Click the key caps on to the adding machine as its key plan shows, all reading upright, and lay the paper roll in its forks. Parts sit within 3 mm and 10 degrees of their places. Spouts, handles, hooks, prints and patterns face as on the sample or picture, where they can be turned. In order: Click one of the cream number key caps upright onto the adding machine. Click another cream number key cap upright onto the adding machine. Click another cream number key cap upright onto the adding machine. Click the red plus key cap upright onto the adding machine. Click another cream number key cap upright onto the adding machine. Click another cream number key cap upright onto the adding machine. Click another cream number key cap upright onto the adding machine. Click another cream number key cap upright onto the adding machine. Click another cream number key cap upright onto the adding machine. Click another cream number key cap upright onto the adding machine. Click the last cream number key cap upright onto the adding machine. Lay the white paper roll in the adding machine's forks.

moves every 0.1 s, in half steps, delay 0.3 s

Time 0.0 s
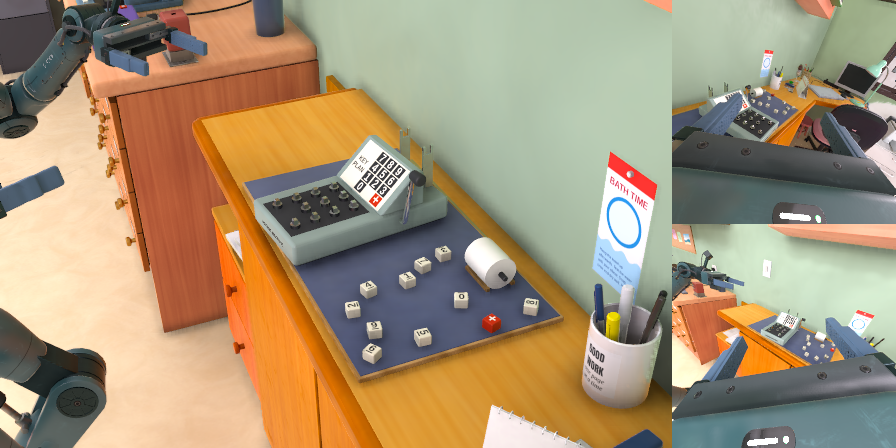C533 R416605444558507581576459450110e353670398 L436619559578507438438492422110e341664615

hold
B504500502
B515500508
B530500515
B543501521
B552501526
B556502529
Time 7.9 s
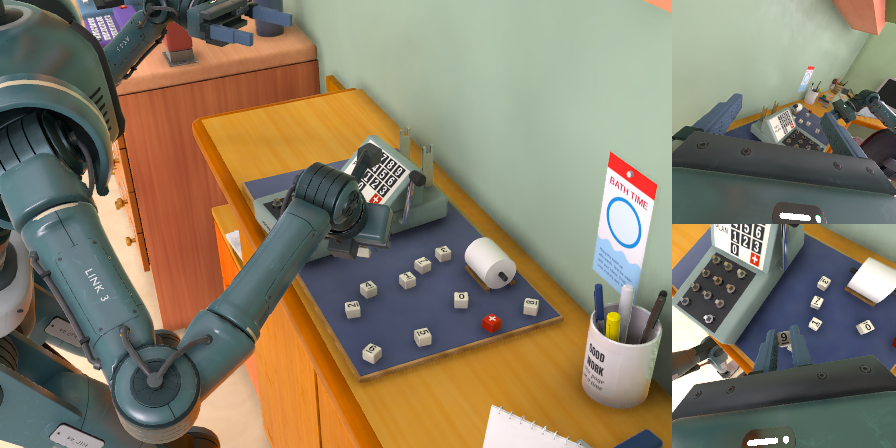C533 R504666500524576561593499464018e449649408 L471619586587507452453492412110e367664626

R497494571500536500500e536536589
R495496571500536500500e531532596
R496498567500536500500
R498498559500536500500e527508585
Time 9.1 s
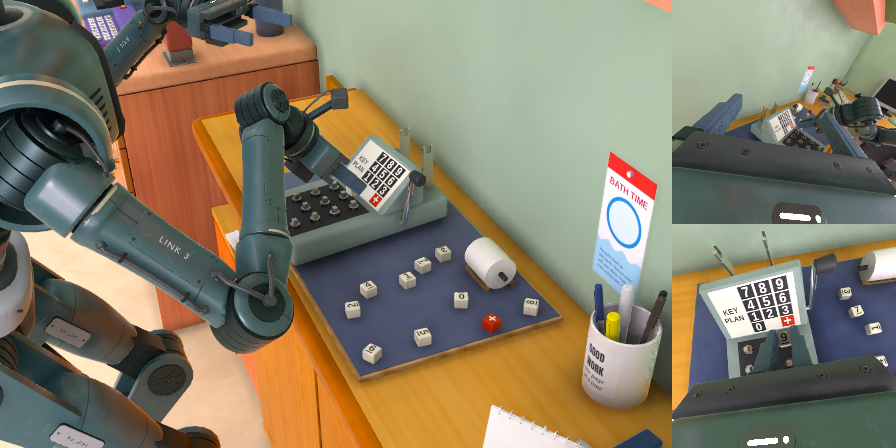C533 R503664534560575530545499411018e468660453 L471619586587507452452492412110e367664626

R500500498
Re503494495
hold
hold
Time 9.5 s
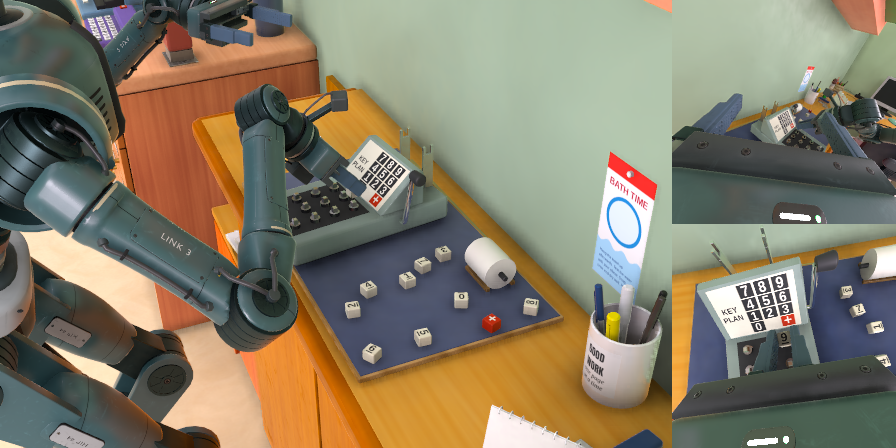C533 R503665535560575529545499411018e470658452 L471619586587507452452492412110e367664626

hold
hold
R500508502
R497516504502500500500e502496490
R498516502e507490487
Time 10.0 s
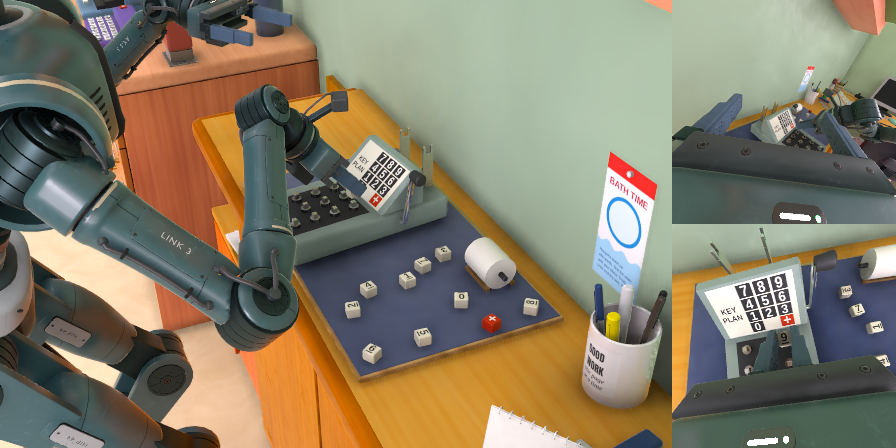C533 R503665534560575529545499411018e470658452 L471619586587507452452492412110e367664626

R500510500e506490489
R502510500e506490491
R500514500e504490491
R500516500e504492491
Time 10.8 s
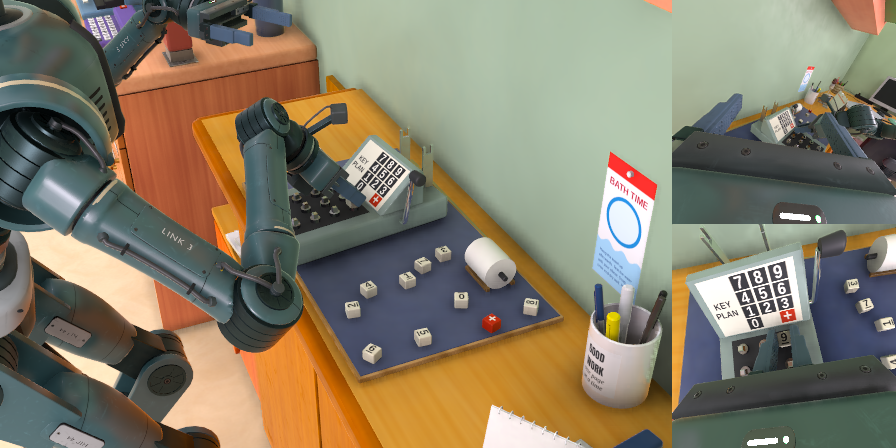C533 R502670535560574531545500411018e472655448 L471619586587507452452492412110e367664626

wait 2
R500512500
R500506500
R500502500
R500498500
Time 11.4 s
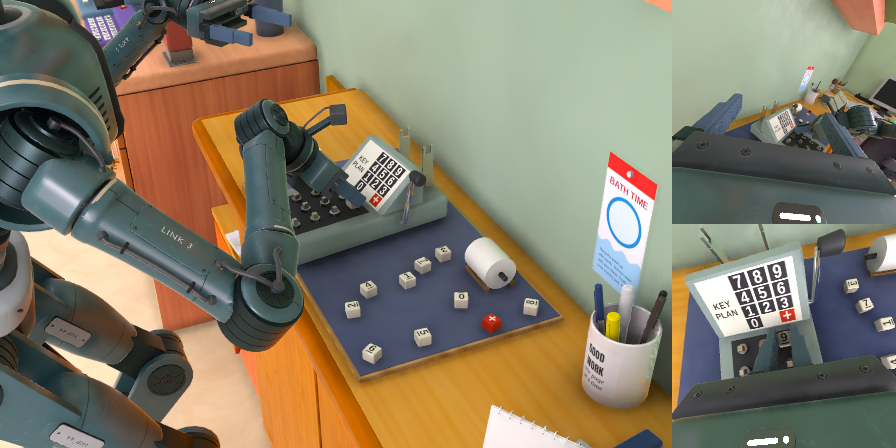C533 R502670535560574530545500411018e472654448 L471619586587507452452492412110e367664626

R500496500
hold
hold
R500500500
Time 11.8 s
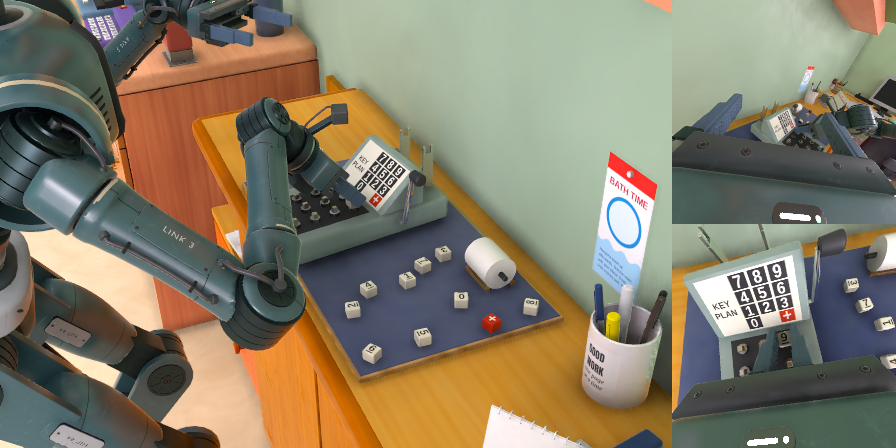C533 R502670535559575530545500411018e472654448 L471619586587507452452492412110e367664626

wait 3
R500500500500500500510
R500500500500500500504
hold
hold
R498492500
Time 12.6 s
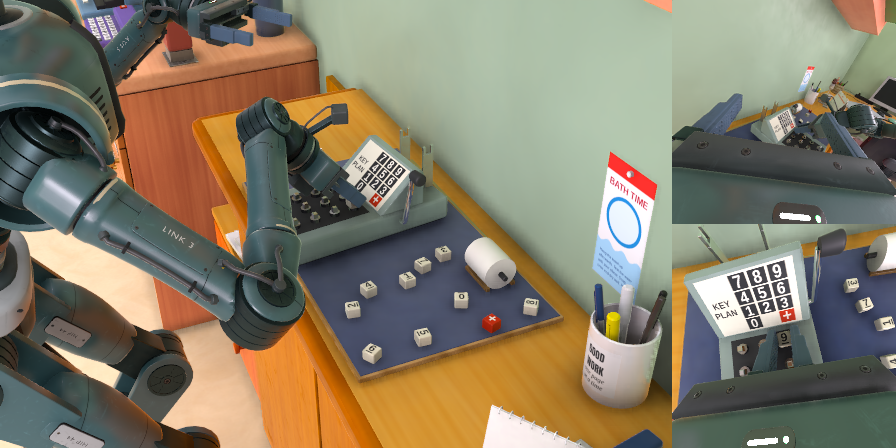C533 R502670535559575530545500411023e472654448 L471619586587507452452492412110e367664626

R498474500
R503448496e526460501
R514420491500500498500e540432494
R528410483500502498507e539420488
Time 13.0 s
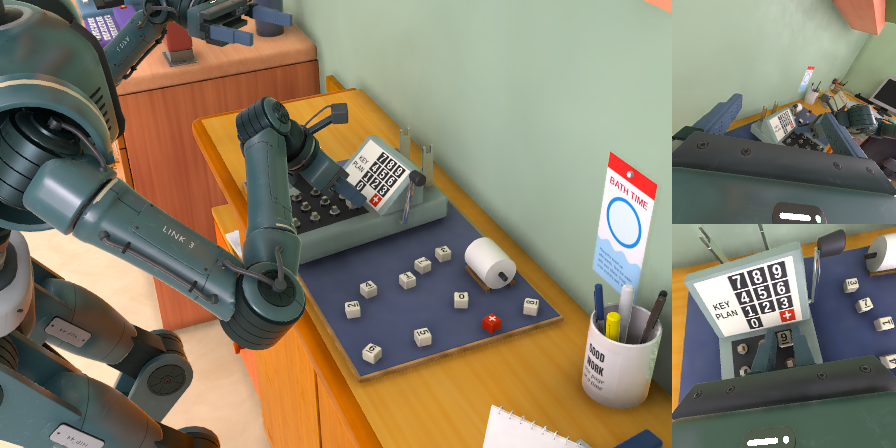C533 R502669535559575530545500411022e472653448 L471619586587507452452492412110e367664626

R540422476500504498500
R552444468500504498500
R559464463503504496500
R563480462503504496500
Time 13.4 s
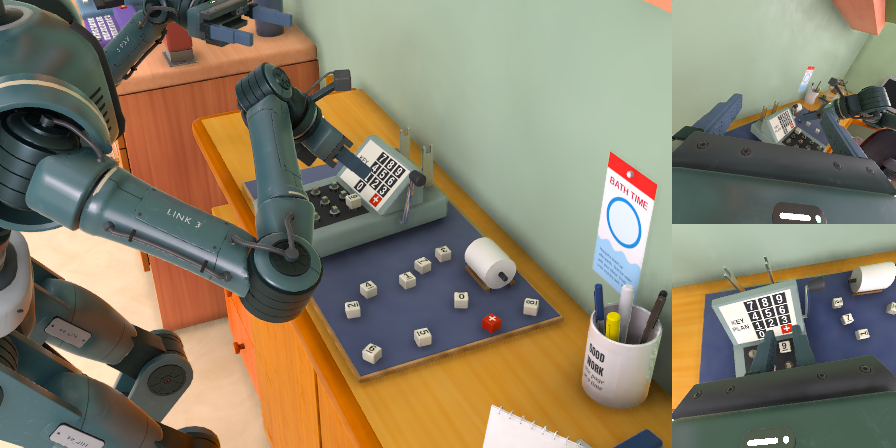C533 R505654533560574530545500411028e479641447 L471619586587507452452492412110e367664626

R565496461
R563514462501504496500
R558534465501504496500
R552550468501504496500
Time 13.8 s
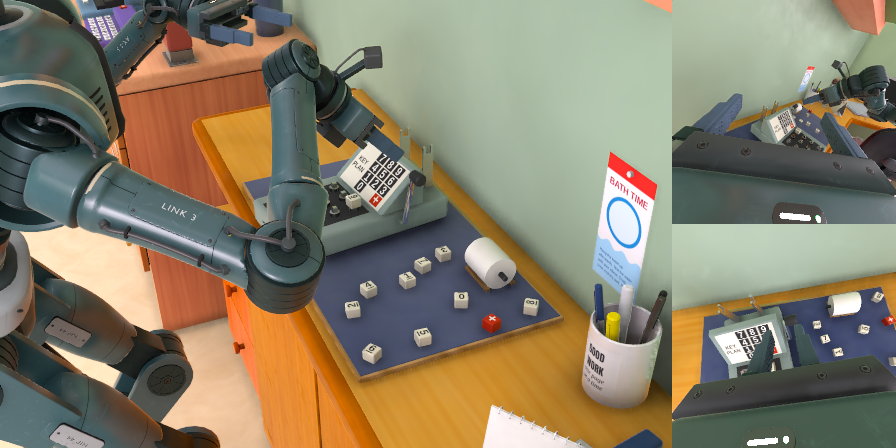C533 R518645525563573529542500409029e480635441 L471619586587507452452492412110e367664626

R542566474503504496500
R530578482503504496500
R519586490
R509584494
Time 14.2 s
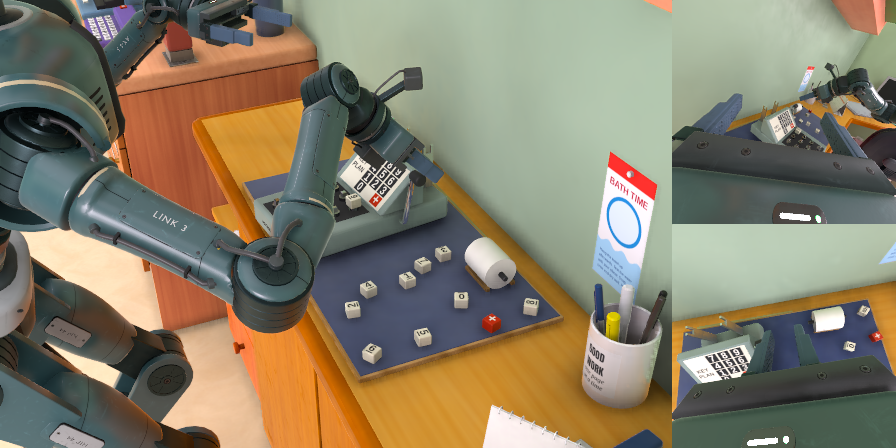C533 R531652517565571527539499408029e477637434 L471619586587507452452492412110e367664626

R505576497
R500558500
R500530502
R500510500
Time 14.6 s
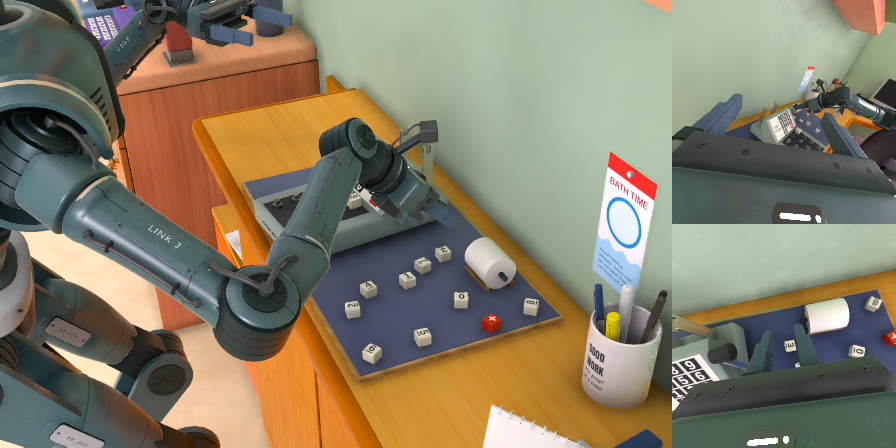C533 R536667515566570527538500407029e472644431 L471619586587507452452492412110e367664626

hold
hold
R500500500
hold
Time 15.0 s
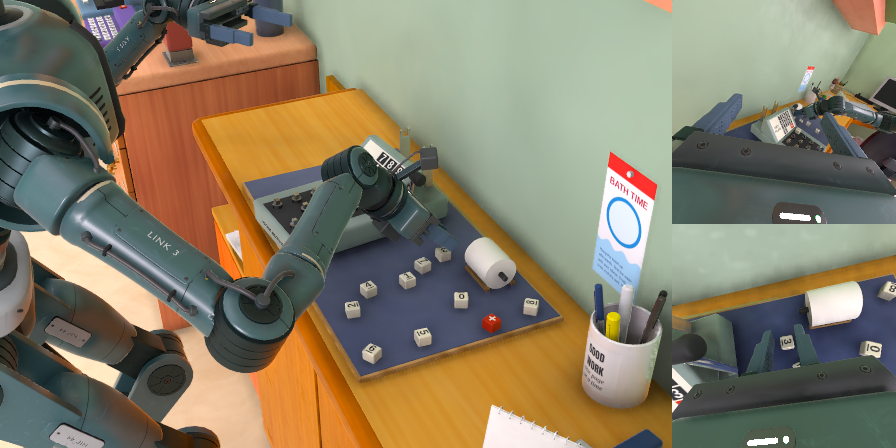C533 R536678515566570527538500408029e471647431 L471619586587507452452492412110e367664626

R500504500
R500516502
R498524502
R498522500
R500516500
hold
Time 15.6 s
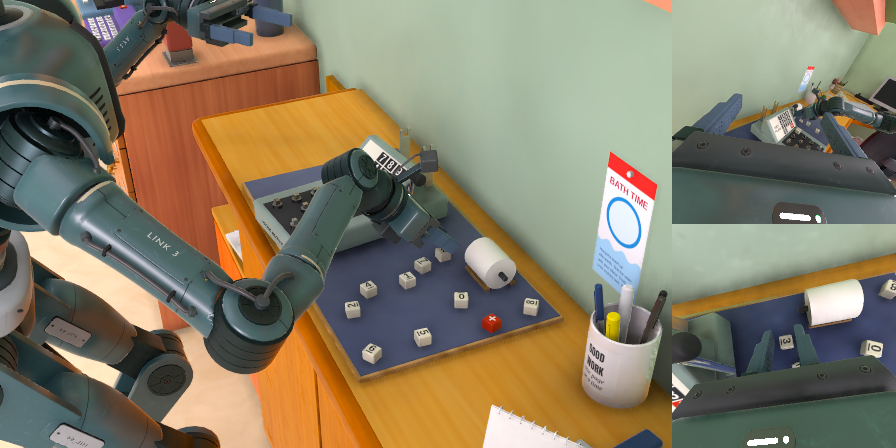C533 R536679514566570527538500408029e470647431 L471619586587507452452492412110e367664626

hold
R500500500500500500491
hold
hold
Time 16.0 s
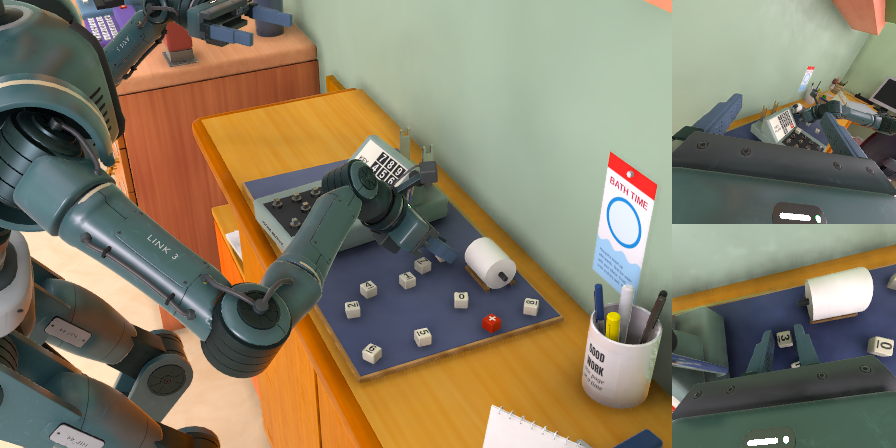C533 R536683515566570527538500408029e469649431 L471619586587507452452492412110e367664626

R500500500500500500491
hold
hold
hold
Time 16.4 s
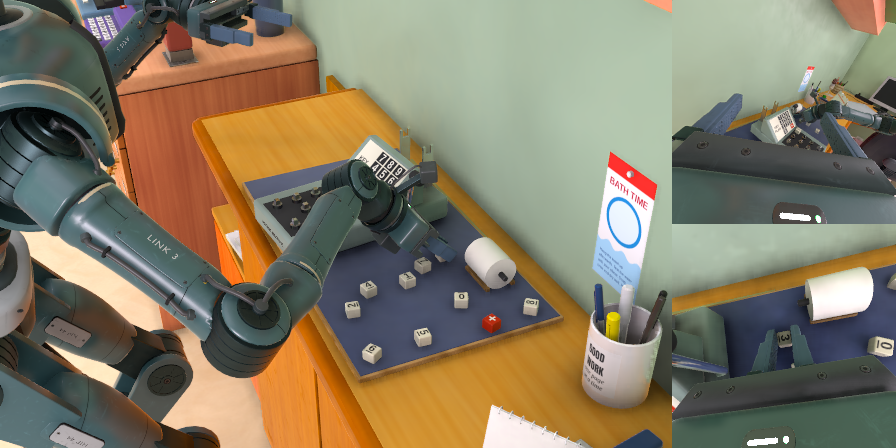C533 R536683515566570527538500408020e469649431 L471619586587507452452492412110e367664626

R500500500500500500492
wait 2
R500480500e507488497
R498464500e509480494
R489462502500490500500
R481468504500480500500
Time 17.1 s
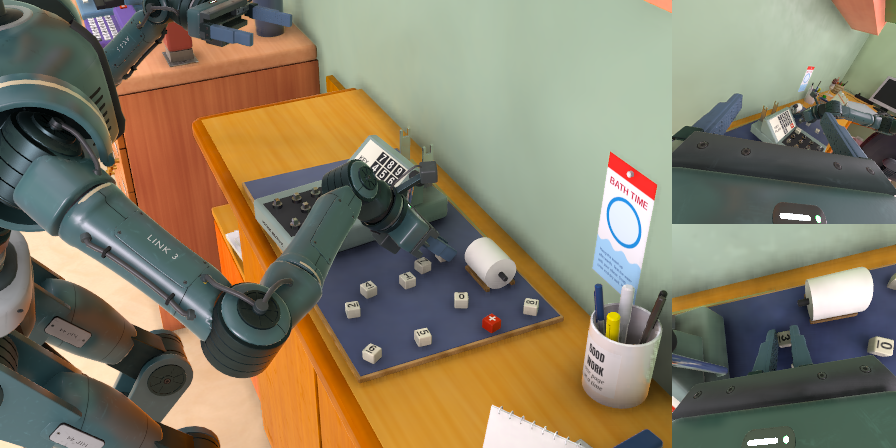C533 R536683515566570527538500408018e469649431 L471619586587507452452492412110e367664626

R468472506500472500500
R460474508500466500500
R453474511500464500500
R449476512500464500500
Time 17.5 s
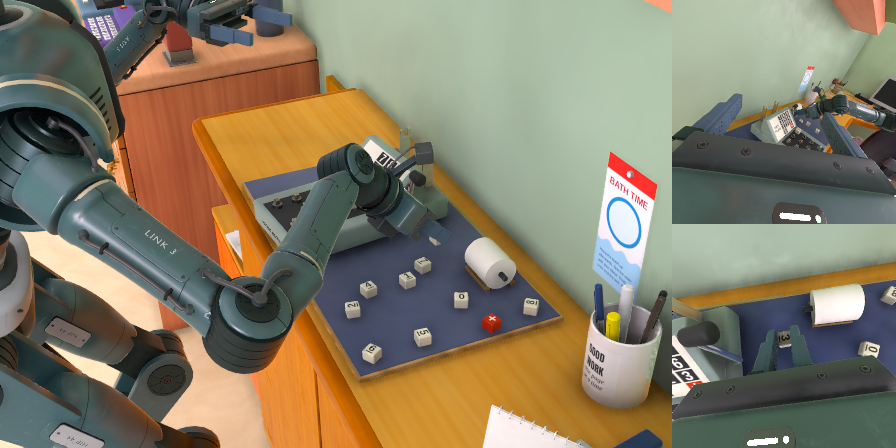C533 R532675515563570534547500412018e471644429 L471619586587507452452492412110e367664626

R447478511500464500500
R449482512500464500500
R450484512500464500500
R451484510500464502500
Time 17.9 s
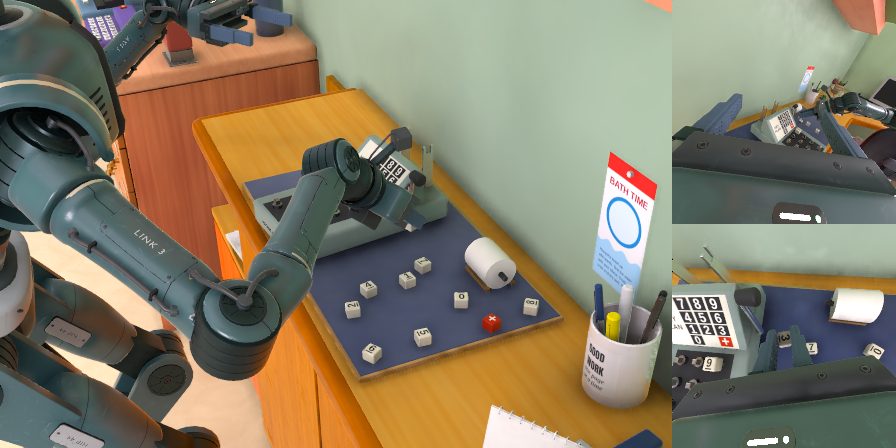C533 R523670517554570547567499425018e468640421 L471619586587507452452492412110e367664626

R453486511500464502500
R455488511500464500500
R457490511500464500500
R459492512500464500500e501486494
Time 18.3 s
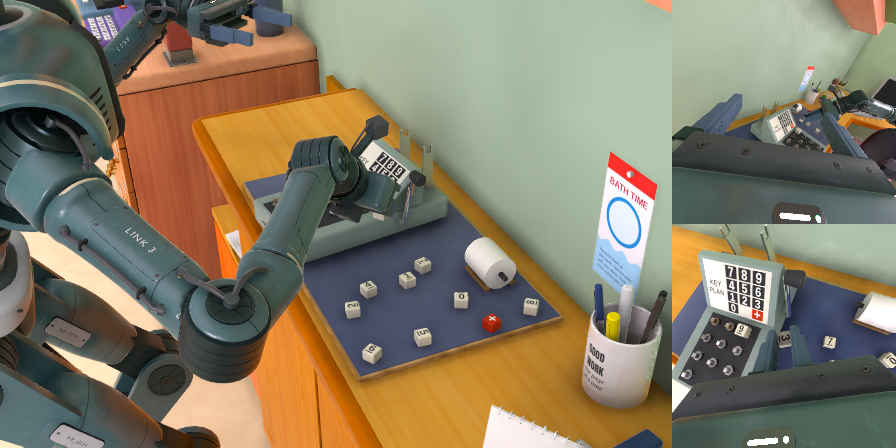C533 R512666519539570560584499446018e467636416 L471619586587507452452492412110e367664626

R461494512500464500500e504488499
R461496512500464500500
R465498511500464500500
R465498511500464500500
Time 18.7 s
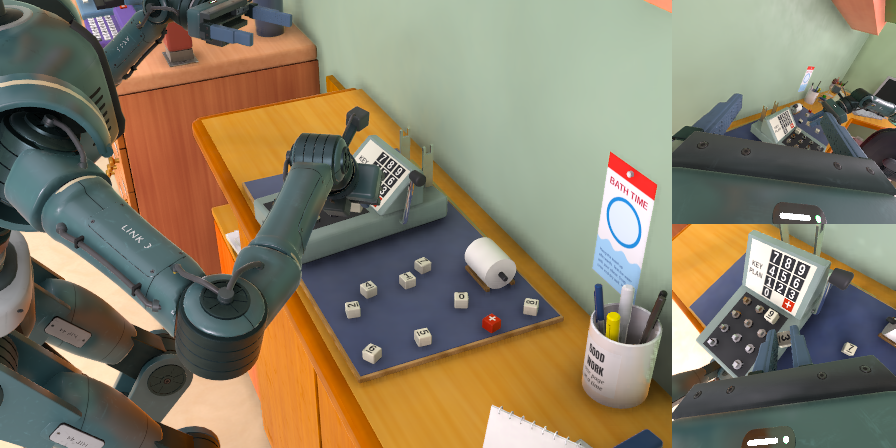C533 R502663522521570568596499471018e466633414 L471619586587507452452492412110e367664626

R467500513500464500500
R469504512500464500500
R471504510500464500500
R473506511500464500500
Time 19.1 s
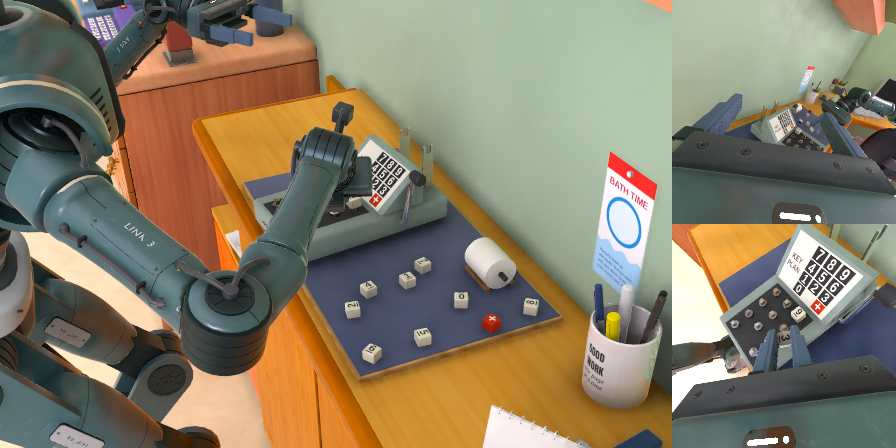C533 R494663524502570571600499498018e467633415 L471619586587507452452492412110e367664626

R480506508500464500500
R485506505500466500500
R489508504500476500500
R493508503498486500500
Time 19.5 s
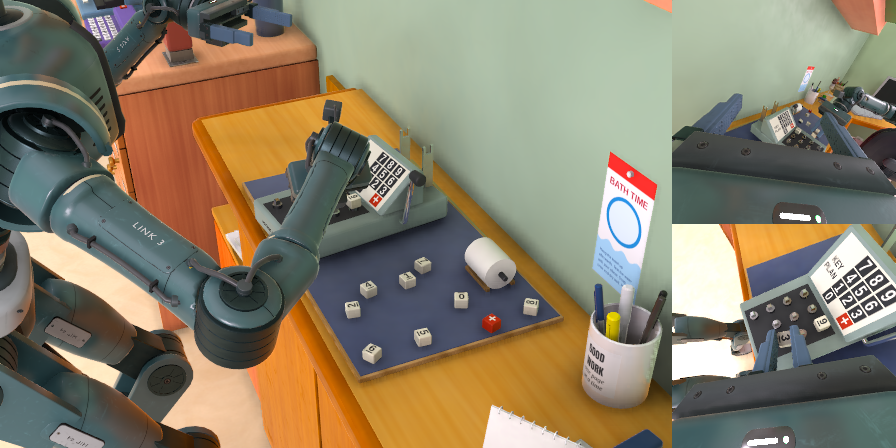C533 R487664527480570568596499529018e470635420 L471619586587507452452492412110e367664626

R496508499498492500500
R500506500
hold
R500502500
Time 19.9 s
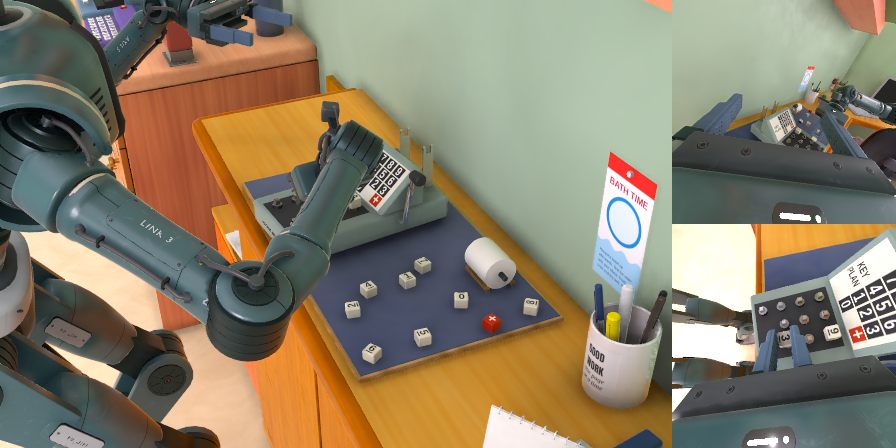C533 R485666528470571564590499544018e472636425 L471619586587507452452492412110e367664626

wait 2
R500504500
R500510500
R502510500
R500510500
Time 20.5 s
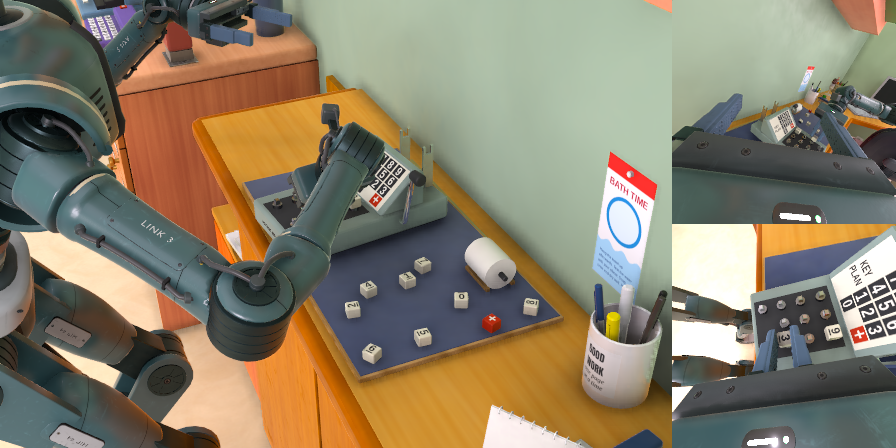C533 R485667528469571563590499545018e472637425 L471619586587507452452492412110e367664626

R500512500
R500514500
R500516500
R500516500
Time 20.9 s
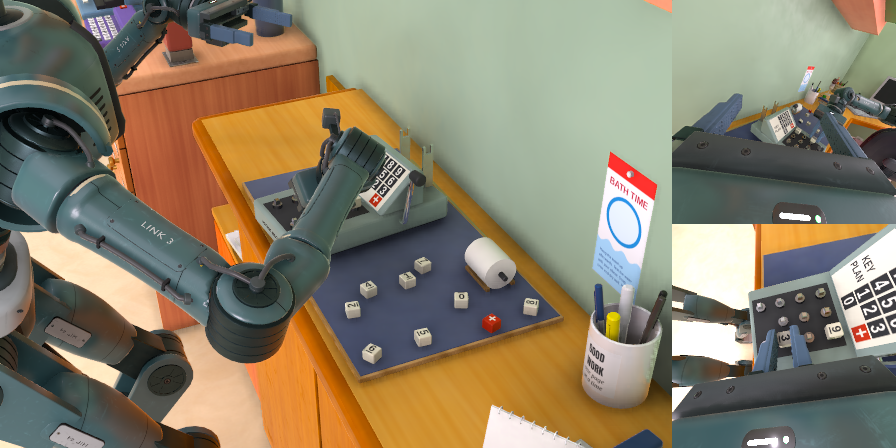C533 R485669528469571563590499545018e472637425 L471619586587507452452492412110e367664626

R500516498
R500516498498500502500
R500512500
R500508500
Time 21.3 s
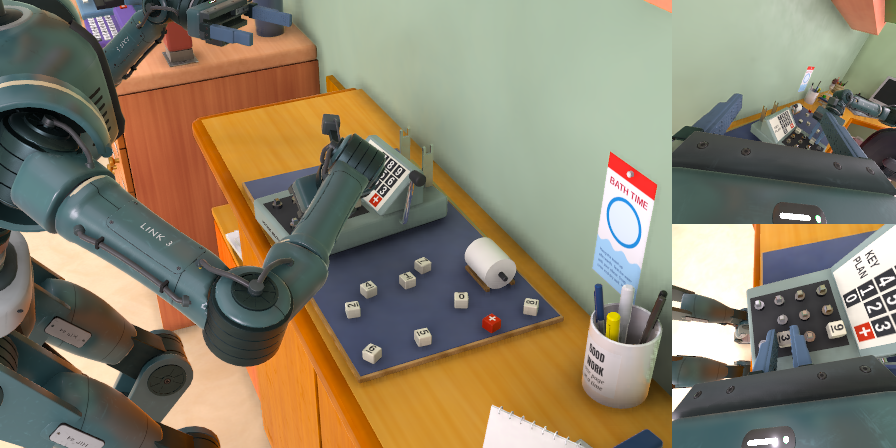C533 R485671528469570564590498545018e471638425 L471619586587507452452492412110e367664626

R500502500
R500498500
hold
hold
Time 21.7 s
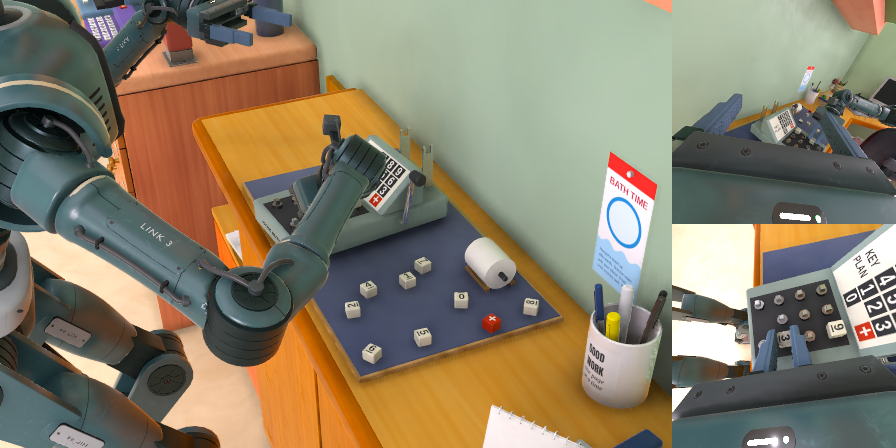C533 R485671528469570564590499545018e472638425 L471619586587507452452492412110e367664626

R500498500500500500510
R500496500500500500504
hold
R500500500
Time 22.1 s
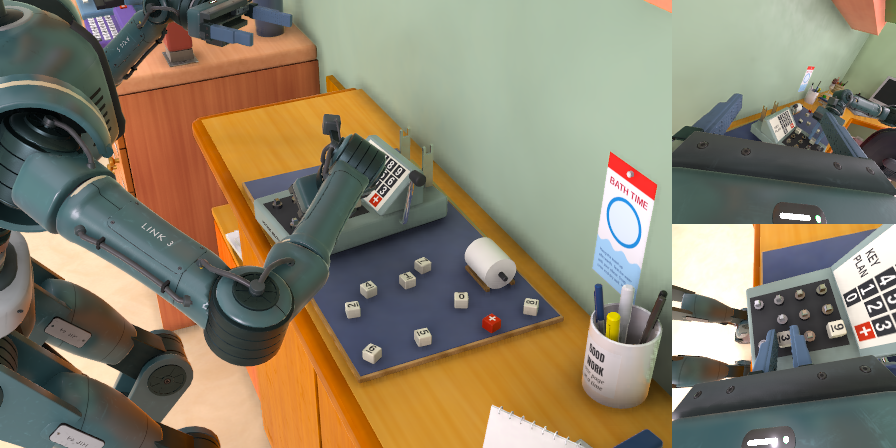C533 R485671528469571563590499544018e472638425 L471619586587507452452492412110e367664626

hold
hold
R500490500
R500472500
R504468493
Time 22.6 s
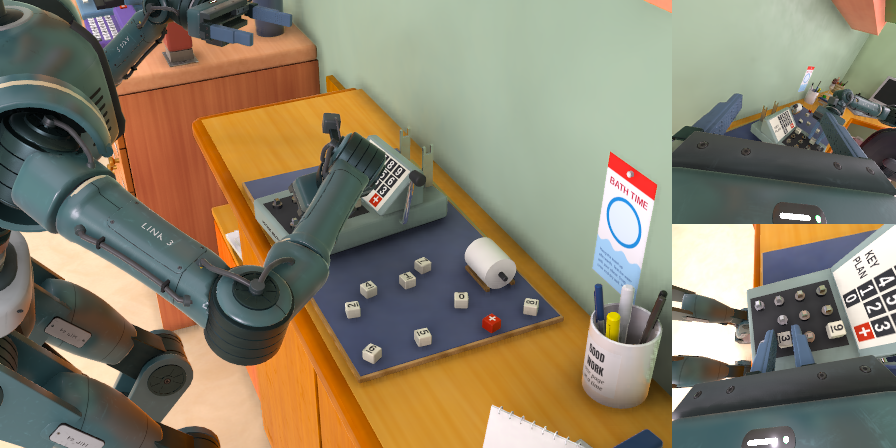C533 R485670528469571564590499544022e472638425 L471619586587507452452492412110e367664626

R511480478498498500500
R522496462498496500507
R532504445498496500500
R539514432496496499500
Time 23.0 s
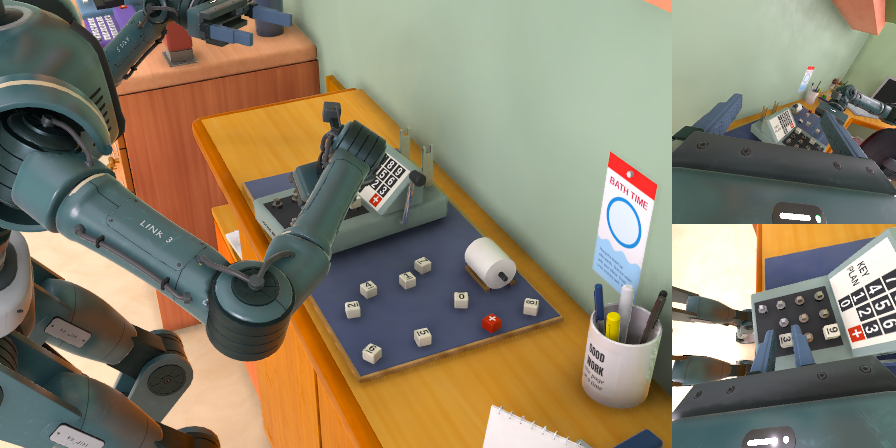C533 R485665527469571563590499545022e472636425 L471619586587507452452492412110e367664626

R545524424496496497500
R545532424496496497500e483488472
R542534427496496497500
R535534438496496499500
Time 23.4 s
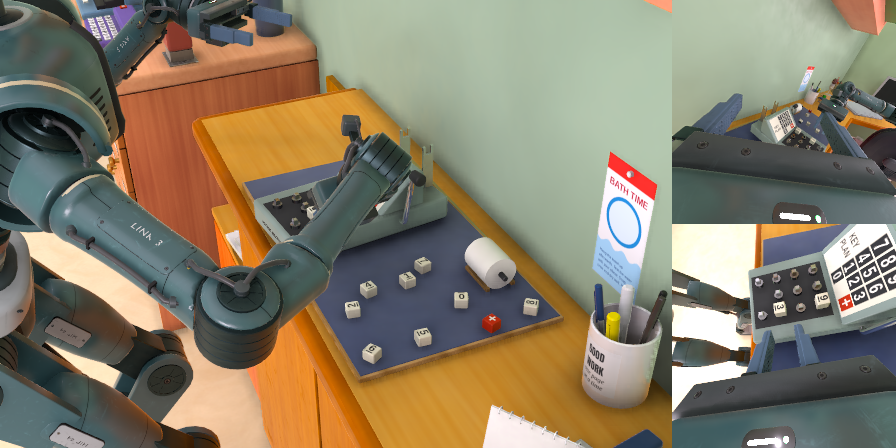C533 R493667514468573561588499547029e470634420 L471619586587507452452492412110e367664626

R529532449496496499500
R520526465496498497500
R512520480496498497500
R506514491
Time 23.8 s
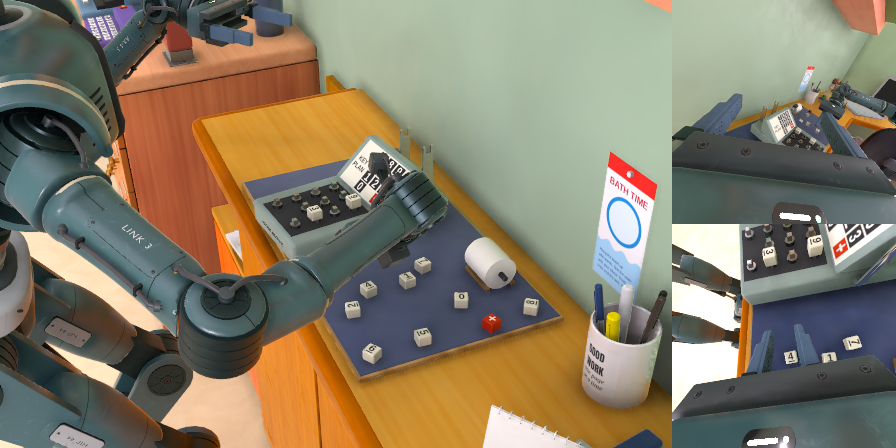C533 R502674498467575558587500550029e467633415 L471619586587507452452492412110e367664626

R502510498
R500506500
hold
hold
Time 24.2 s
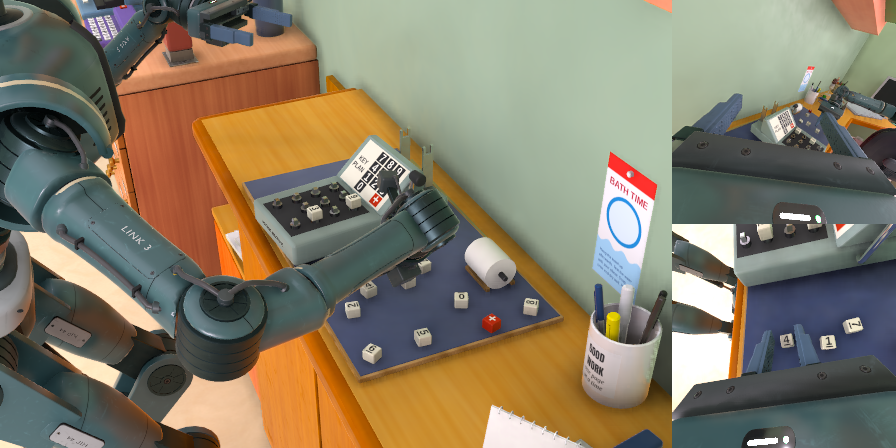C533 R504678494467576556586499551029e466633414 L471619586587507452452492412110e367664626

R500512500
R500522500
R500524502500502500500
R500518502
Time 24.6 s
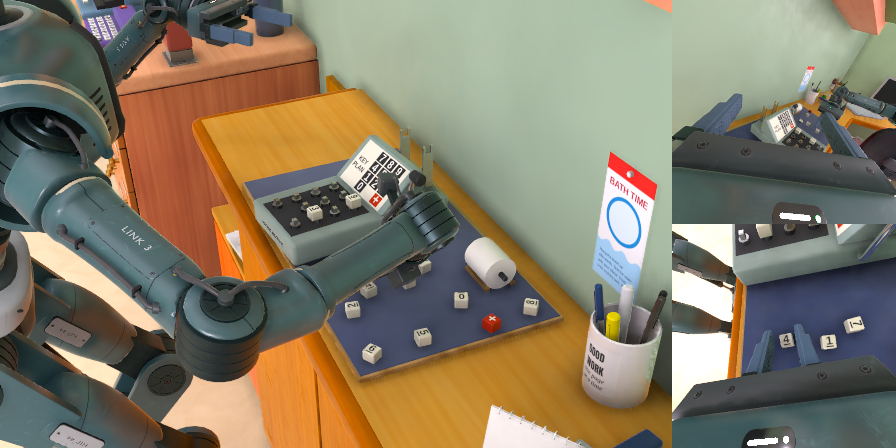C533 R504679494468576556586499551029e466634414 L471619586587507452452492412110e367664626

R500510500
hold
hold
R500500500500500500491
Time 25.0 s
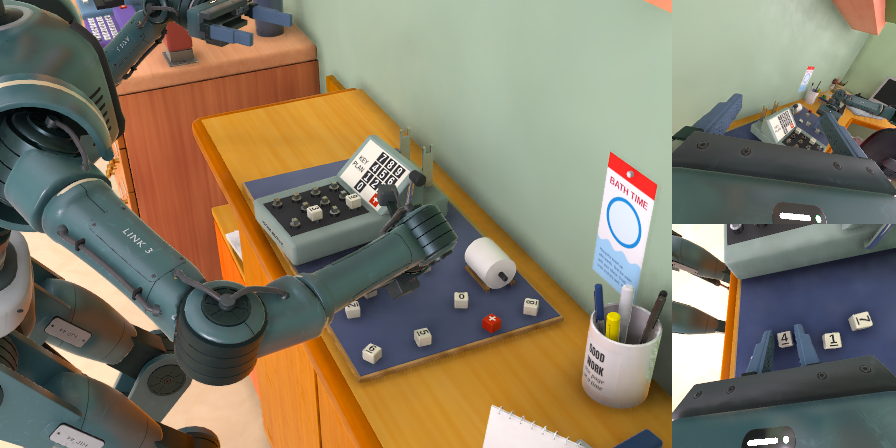C533 R504684495468576556586499550029e466635415 L471619586587507452452492412110e367664626

hold
hold
R500500500500500500491
hold
hold
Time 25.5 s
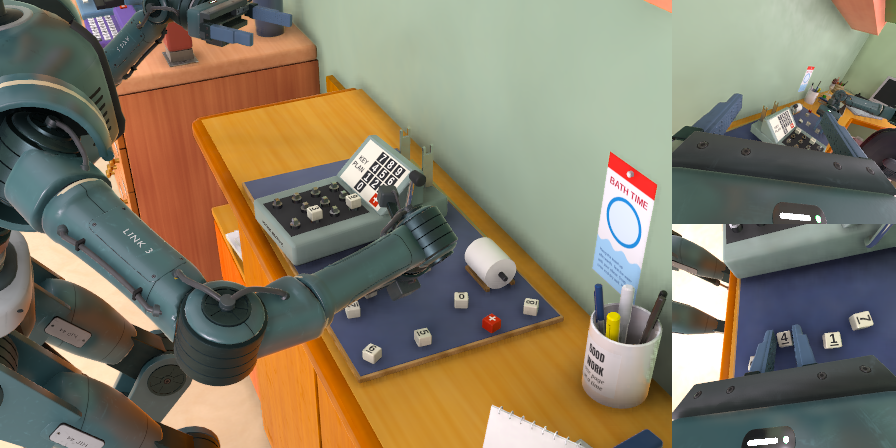C533 R504684495468576556586499550024e466635415 L471619586587507452452492412110e367664626

hold
R500500500500500500492
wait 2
R500480500
R500464500500502500500
R498462508500510500500
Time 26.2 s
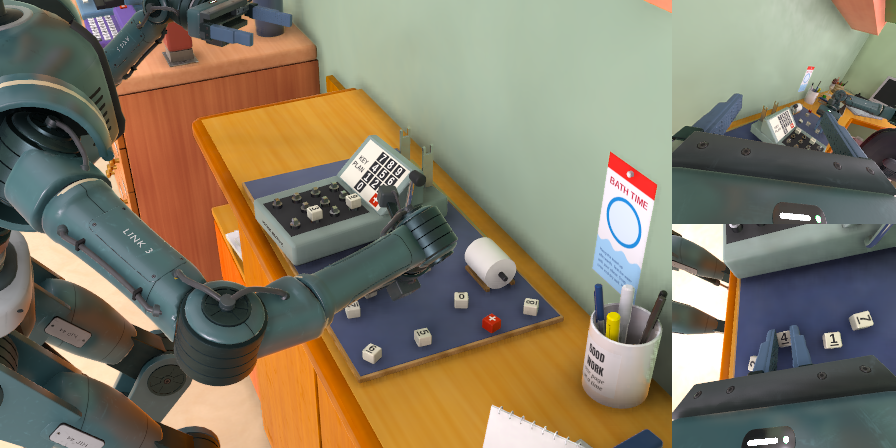C533 R504684495468576556586499550018e466635415 L471619586587507452452492412110e367664626

R494468517500518500500
R493472525500528500500
R491474533502534500500
R487476540502536500500
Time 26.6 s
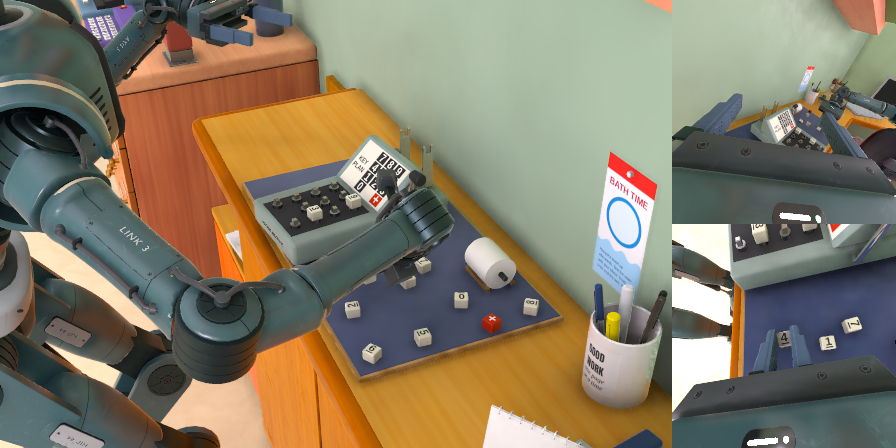C533 R504678495470576557588499547018e465633414 L471619586587507452452492412110e367664626

R485478544500534500500
R485478544500534500500
R487480544500536500500
R487482544500536500500
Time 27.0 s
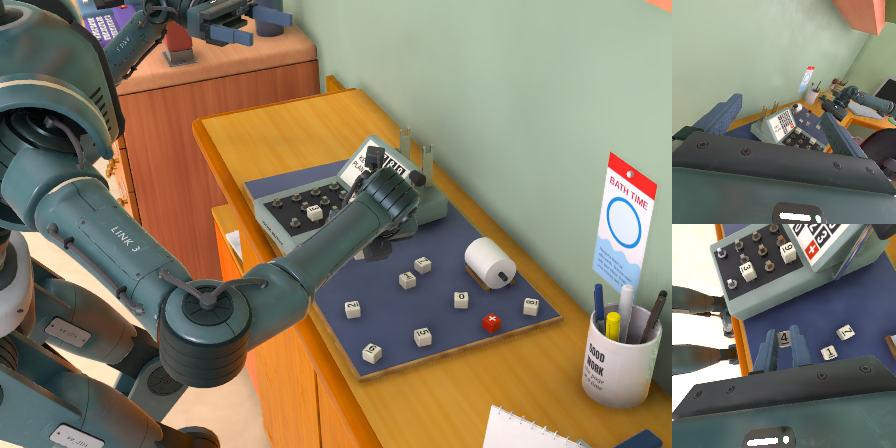C533 R501671504486576564598499522018e463631410 L471619586587507452452492412110e367664626

R487484544500536500500
R485486544500536502500
R485488544502536502500
R487490544500536500500
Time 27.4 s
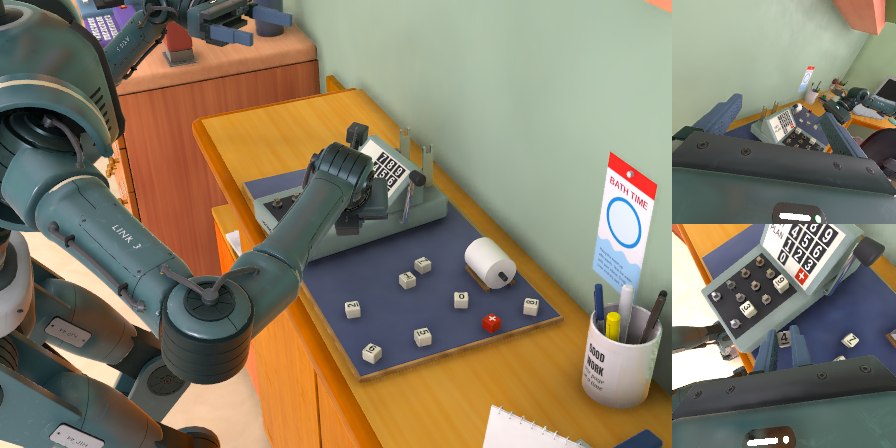C533 R498667514504576565600498495018e464630410 L471619586587507452452492412110e367664626

R487492544500536500500
R485494542500536500500e529516549
R485496542500536500500
R487498542500536500500
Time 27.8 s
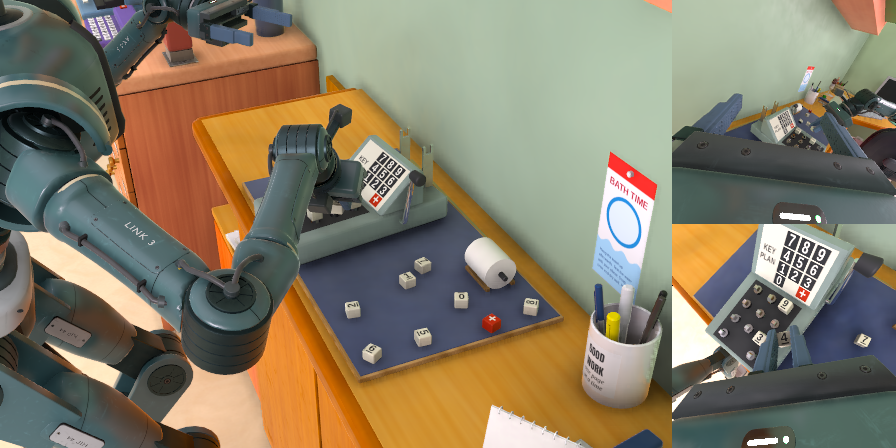C533 R495664523521576562595499469018e468632416 L471619586587507452452492412110e367664626

R487500544500536500500
R485502542500536500500
R485502542500536500500
R488504538500536500500
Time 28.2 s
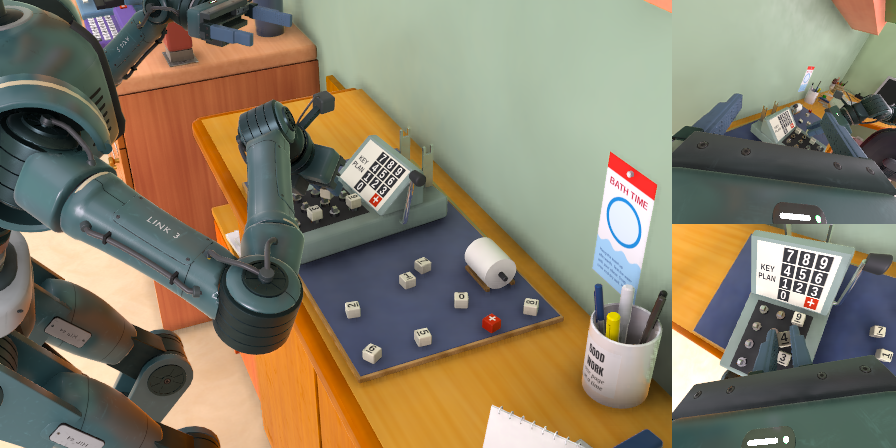C533 R491663533537575555584499445018e474637428 L471619586587507452453492412110e367664626

R489506534500536500500
R490506529500536500500
R492506521500534500500e506500567
R495506513500526500500e509488545
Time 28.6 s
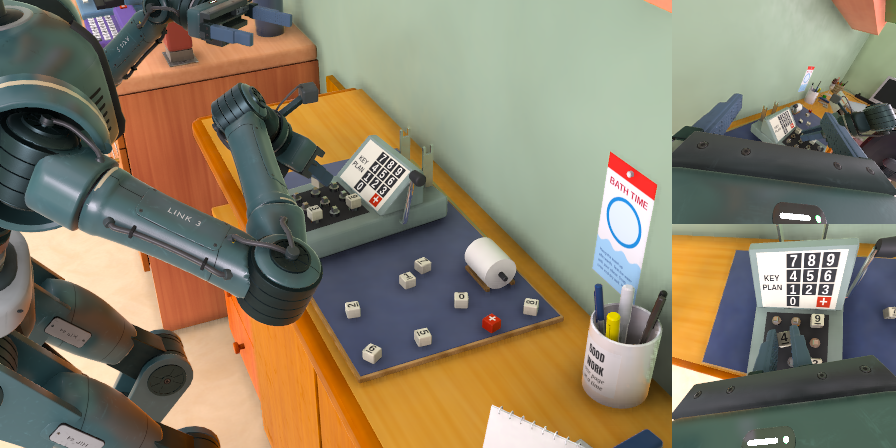C533 R489664542550575543566499424018e478643446 L471619586587507452453492412110e367664626

R498508508500516500500e507488524
R499508504e506486509
R500506500e504490499
Re503494496
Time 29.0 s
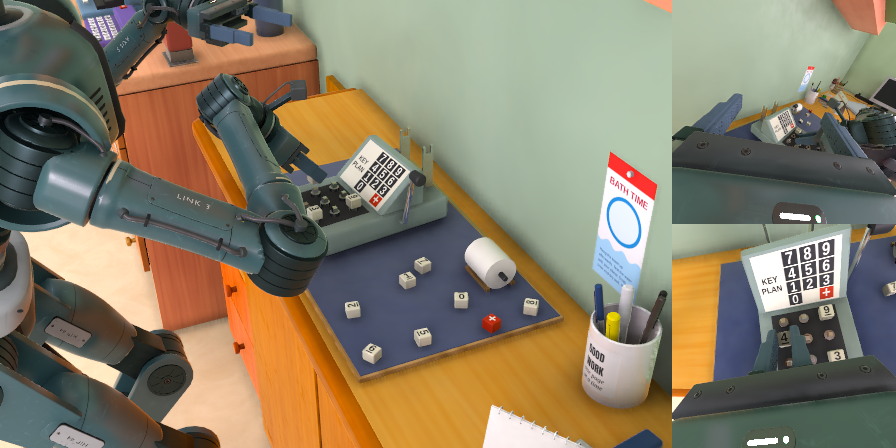C533 R487666546558575531547500412018e480644461 L471619586587507452453492412110e367664626

R500502500
hold
hold
R500504498e500498498
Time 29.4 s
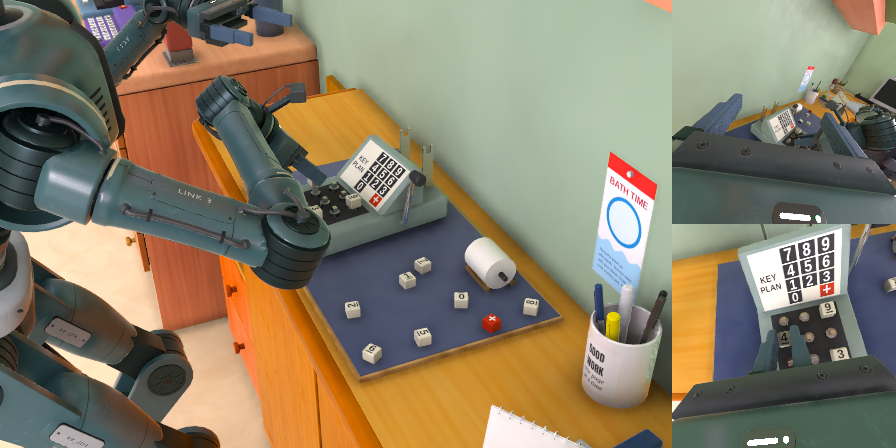C533 R487667546559575530546500411018e481642462 L471619586587507452452492412110e367664626

R500510498e505488495
R500510500e507486497
R500508500e504488499
R500512500e502492498
R500514500e505488497
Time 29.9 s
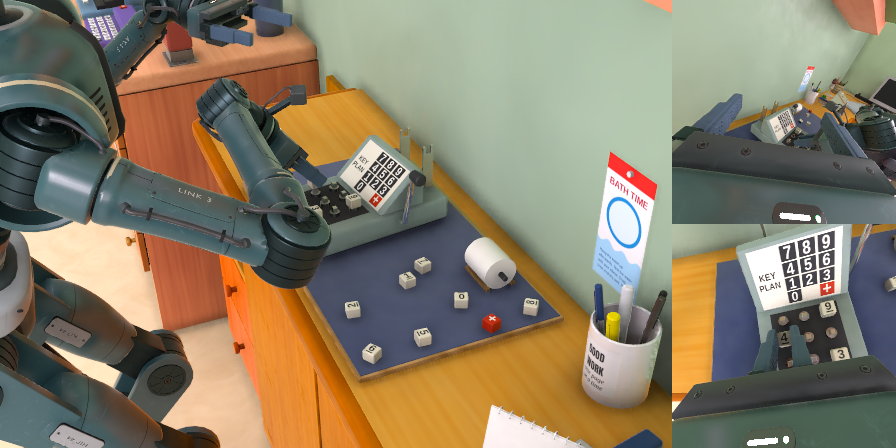C533 R487668546559575530546500411018e481641461 L471619586587507452452492412110e367664626

R500516500e504490499
R500516500e502492498
R500518500e500498498
R500518500
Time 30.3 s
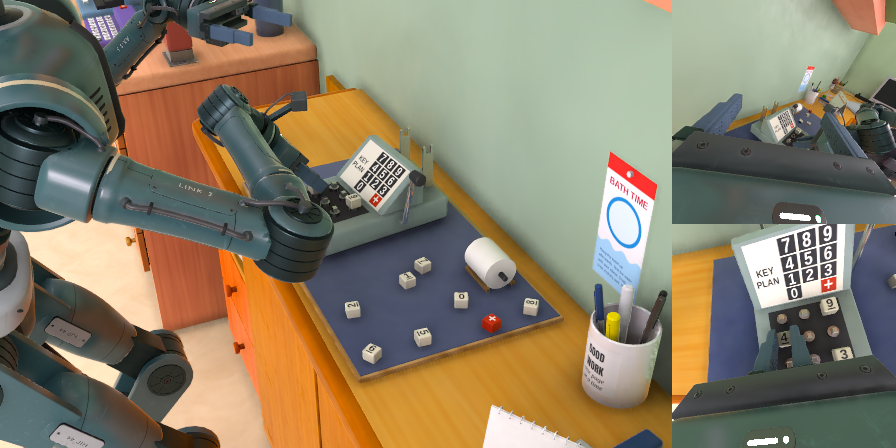C533 R487671546559575530546500411018e482638461 L471619586587507452452492412110e367664626

R500514500
R500510500
R502504500
R502498500
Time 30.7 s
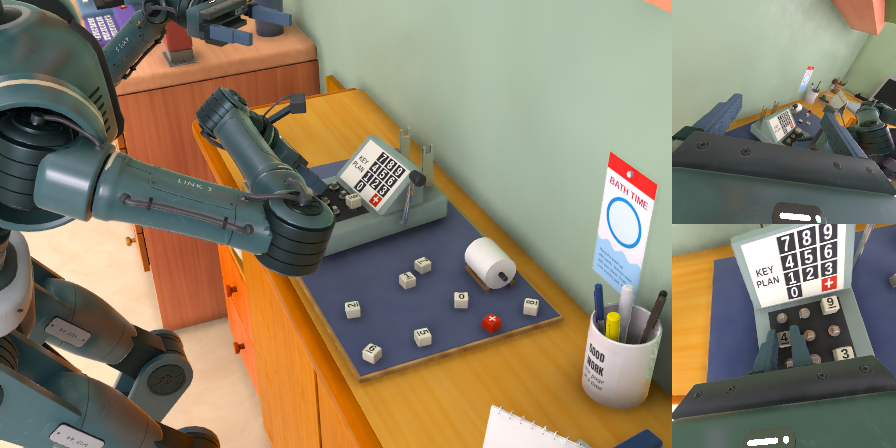C533 R487671546559575530546500411018e483636461 L471619586587507452452492412110e367664626

hold
hold
R502498500500500498510
R502498500500500498504
